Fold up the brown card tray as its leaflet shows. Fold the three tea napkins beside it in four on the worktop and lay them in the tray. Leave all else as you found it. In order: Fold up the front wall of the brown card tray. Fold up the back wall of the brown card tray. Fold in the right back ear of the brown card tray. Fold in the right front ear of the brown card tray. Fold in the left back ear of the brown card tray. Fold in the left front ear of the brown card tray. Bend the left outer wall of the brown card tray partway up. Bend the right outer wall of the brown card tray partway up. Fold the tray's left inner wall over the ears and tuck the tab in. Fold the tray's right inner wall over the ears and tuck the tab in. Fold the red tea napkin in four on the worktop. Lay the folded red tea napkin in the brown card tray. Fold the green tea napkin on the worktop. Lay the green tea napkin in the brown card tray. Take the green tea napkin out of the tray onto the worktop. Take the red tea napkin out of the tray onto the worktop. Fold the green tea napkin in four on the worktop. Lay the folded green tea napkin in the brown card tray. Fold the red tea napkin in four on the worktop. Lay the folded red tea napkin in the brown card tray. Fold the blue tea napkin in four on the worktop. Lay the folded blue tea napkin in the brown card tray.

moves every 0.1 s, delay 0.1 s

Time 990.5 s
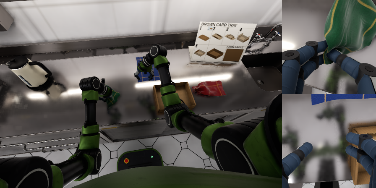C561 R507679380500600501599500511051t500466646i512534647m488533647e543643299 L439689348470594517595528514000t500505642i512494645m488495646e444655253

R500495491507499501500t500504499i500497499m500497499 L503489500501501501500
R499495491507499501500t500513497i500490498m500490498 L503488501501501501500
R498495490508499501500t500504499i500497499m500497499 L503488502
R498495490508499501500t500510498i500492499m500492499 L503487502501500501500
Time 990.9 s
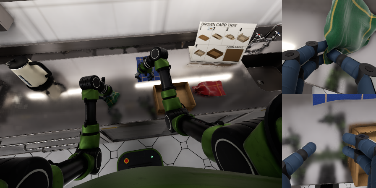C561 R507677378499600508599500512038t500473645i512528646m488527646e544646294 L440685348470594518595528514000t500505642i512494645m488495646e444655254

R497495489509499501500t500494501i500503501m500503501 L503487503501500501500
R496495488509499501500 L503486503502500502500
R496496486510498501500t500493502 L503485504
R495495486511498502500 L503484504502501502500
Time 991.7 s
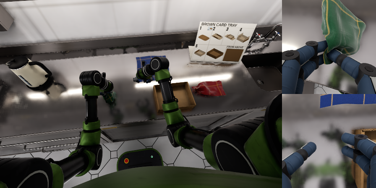C561 R504675371495596529599500515040t500471646i512528646m488527646e546652280 L442677351467592521594531514000t500505642i512494645m488495646e444654258

R491498483514497503500 L502482506502501503500
R489499482514497503500 L503483507502500504500
R486500481514497503500 L502483507502500504500
R483500481514496503500 L502483508502501505500
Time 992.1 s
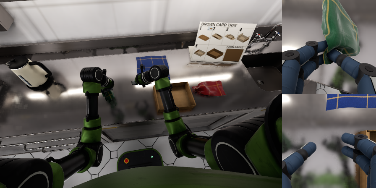C561 R501674367492590542598500518040t500471646i512528646m488527646e548654270 L442672353464590523593534513000t500505642i512494645m488495646e445653261

R480501480514496503500 L502483509502501505500
R477501480514496503500 L502484510501501505500
R475501480514495503500 L502484510501501505500
R472501480514495504500 L501485510501501506500
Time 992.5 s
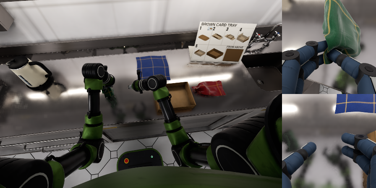C561 R495674362488583555598500522040t500471646i512528646m488527646e551656260 L443667357459588525591539513000t500505642i512494645m488495646e446652265

R471501481514495504500 L501485510502501506500
R470502481513495504500 L501486510502501506500
R470502482512495504500 L501487510501501506500
R470502482512495504500 L501488510501501506500
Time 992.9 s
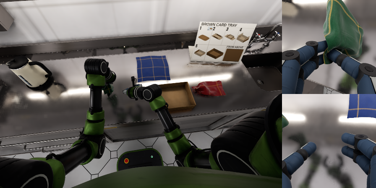C561 R486675356482573565596500527040t500471646i512528646m488527646e555656252 L443662360454585526589544513000t500505642i512494645m488495646e447651269

R470503483511495504500 L501489510501501506500
R471503483510495504500 L501490510501501506500
R472503484510495504500 L500490509501501506500
R473502485509495504500 L500491509501501505500
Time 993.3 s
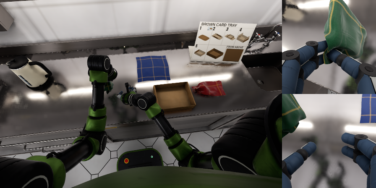C561 R476675351475564573595500532040t500471646i512528646m488527646e558656248 L443659364449582527586549512000t500505642i512494645m488495646e448649273

R474503486509495503500 L500492508501501505500
R474503487508496503500 L500492508501501505500
R475503487508496503500 L500492507501501505500
R477503488507496503500 L500493507501501504500
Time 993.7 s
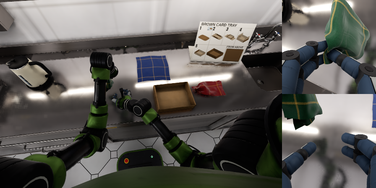C561 R468676347470556577593500537040t500471646i512528646m488527646e559656248 L443656367445578529583554512000t500505642i512494645m488495646e449648275

R483502491 L500495504
R491501494503498502500 L500496502500500502500
L500498500
hold
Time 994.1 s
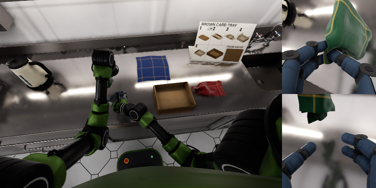C561 R462677345466550579592500540040t500471646i512528646m488527646e560656248 L443655369442576529581557512000t500505642i512494645m488495646e450647277

hold
hold
hold
hold
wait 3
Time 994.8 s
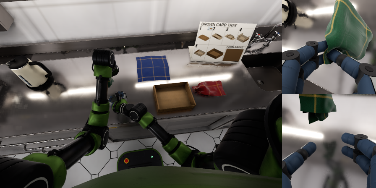C561 R461677345465550579592500540040t500471646i512528646m488527646e560656248 L443654369442576529581558512000t500505642i512494645m488495646e450647277

R497495500
R495491500501499500500
R491485501
R489481501502498500500
R488478502502497501500
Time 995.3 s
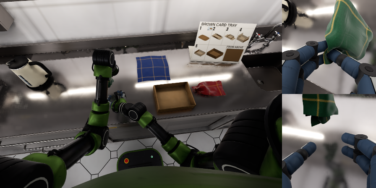C561 R460675345465549579591500541040t500471646i512528646m488527646e559656249 L443654369442576529581558512000t500505642i512494645m488495646e450647277

R488478502
R489480502501497501500
R491483501501498500500
R493488500
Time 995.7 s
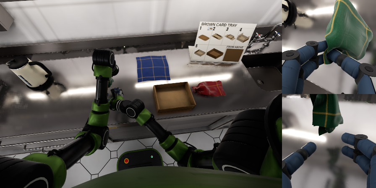C561 R456668346462548579590500543040t500471646i512528646m488527646e556656251 L443654369442576529581558512000t500505642i512494645m488495646e450647277

R497494500501499500500
R499498499
R500499499
hold
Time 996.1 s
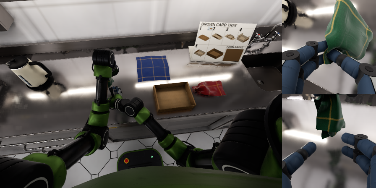C561 R455666346461547579590500544040t500471646i512528646m488527646e555656252 L443654369442576529581558512000t500505642i512494645m488495646e450647277

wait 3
L500499499
hold
hold
R497504499500501500500t500505500i500496500m500495500
R494508499501502500500
R491512500501502501500t500505500i500496500
R490514501502502501500t500504500i500496500m500497500
R489516503502502501500t500507498i500495499m500495499
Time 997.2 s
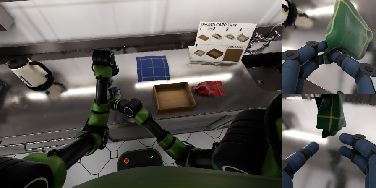C561 R453668346462547580590500543031t500476646i512524646m488523646e555656253 L443654369442576529581558512000t500505642i512494645m488495646e450647277

R489517505502503501500t500501500i500498500m500498500
R488518507
R488519509501502501500i500500501
R488518511
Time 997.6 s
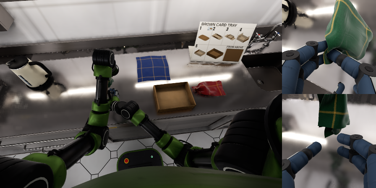C561 R450673348464545582591500541025t500479645i512521646m488520646e553656255 L443654369442576529581558512000t500505642i512494645m488495646e450647277

R488516512
R489514514500501500500
R490512515
R492509516
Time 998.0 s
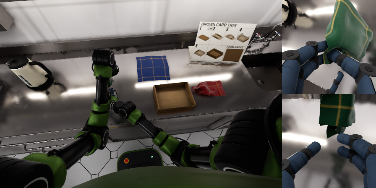C561 R446679352464544582592500540026t500478646i512521647m488521646e549656258 L443654369442576529581557512000t500505642i512494645m488495646e450647277

R493508516
R494506515
R495505513
R496502509
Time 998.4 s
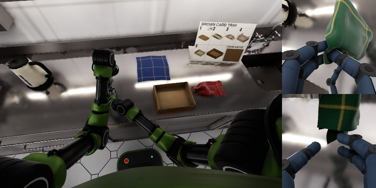C561 R444682357465544583592500539026t500478646i512521647m488521646e545655261 L443654369442576529581557512000t500505642i512494645m488495646e450647277

hold
hold
hold
hold
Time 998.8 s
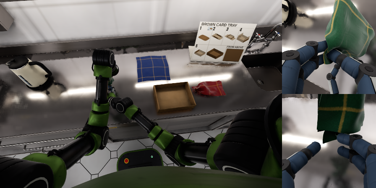C561 R443682359465544582592500539026t500478646i512521647m488521646e543655263 L443654368442576529581557512000t500505642i512494645m488495646e451647277

hold
R502498496 L500499499500499500500
R503496492501501500500 L500499499500498500500
R505495488 L499499499500496500500
R505494486501502500500 L499499499500494500500
R506494485 L499499499500492500500
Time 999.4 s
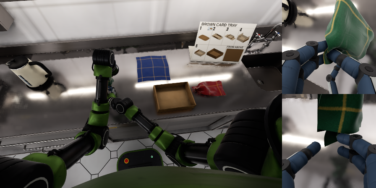C561 R443682358465544583592500539026t500478646i512521647m488521646e544655262 L443654369441576528581557513000t500505642i512494645m488495646e451647278

R506493485500502500500 L499499499501490500500
R506493487500502500500 L498500499501487500500
R505494488500503500500 L497500500500483500500
R503496490 L496499500500479500500
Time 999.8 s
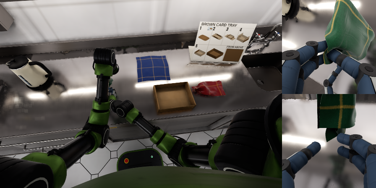C561 R445680354467544584593500537026t500478646i512521647m488521646e547656259 L442654369439576522579557521000t500505642i512494645m488495646e451646279

R501497492 L495499499500476500500
R501498495500502500500 L495499499500474500500
R501498496 L495499498500474500500
R501498496500502500500 L495499499500475500500
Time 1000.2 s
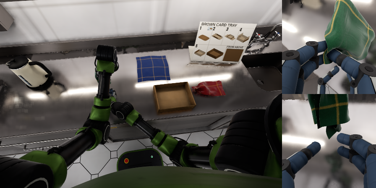C561 R446679352469544584594500535026t500478646i512521647m488521646e548656258 L440655368435576507572557539000t500505642i512494645m488495646e452644283

L495499498500477500500
R500498497501502500500 L496499498501479500500
L496499497501481500500
R500499498 L497499497501483500500
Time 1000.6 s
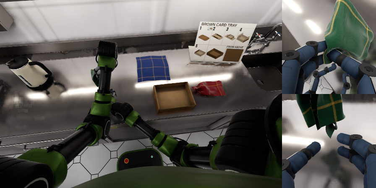C561 R446678351470544585594500533026t500478646i512521647m488521646e549656257 L439654368436576490559557556000t500504642i512494645m488495646e452641287

L497499497500484500500
L497499497500486500500
L498499498500488501500
L498499498500491501500
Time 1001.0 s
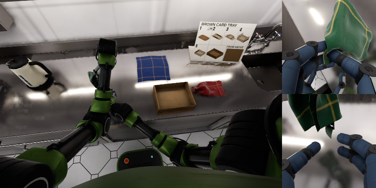C561 R446678351471543585595499532026t500478646i512521647m488521646e549656257 L438654367439576479548557566000t500504642i512494645m488495646e452640290

hold
L500499498500498500500
hold
hold
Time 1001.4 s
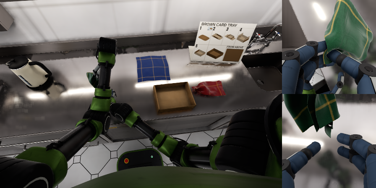C561 R446678351471543585595499532026t500478646i512521647m488521646e549656257 L437654366440576474543557570000t500504642i512494645m488495646e452639291

hold
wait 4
R500501500500501501500
R499502503
R499504505
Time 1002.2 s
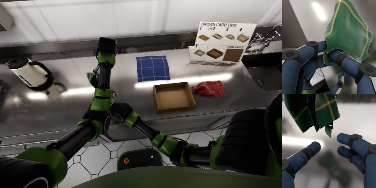C561 R446679351471543586595500532026t500478646i512521647m488521646e549656257 L437654366440576475543557570000t500504642i512494645m488495646e452639291

R499505507501500501500
R498507509
R497507510502500501500
R497506511
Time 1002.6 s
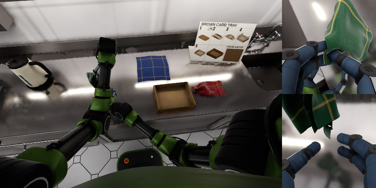C561 R445680353471542586595500532026t500478646i512521647m488521646e548656258 L437654366440576475543557570000t500504642i512494645m488495646e452639291

R497505512503501501500
R497505511
R497504510503500501500
R497503509
